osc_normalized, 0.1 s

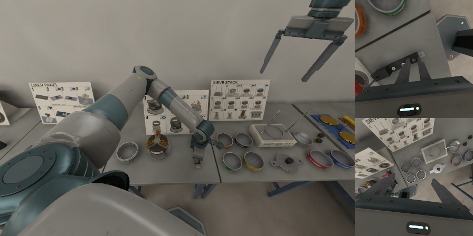R 704 -96 473, 0 0 -100, 0 -100 0, 128. L 443 94 33, 0 0 -100, -97 -25 0, 25. Base. Camera 127 40 682, 60 34 -72, 49 -87 0

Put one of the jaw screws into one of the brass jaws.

[0.000, 0.000, 0.000, 0.000, 0.000, 0.000, -1.00, 0.002, 0.000, -0.003, 0.007, -0.009, -0.001, 1.00, 0.000, 0.000, 0.000]
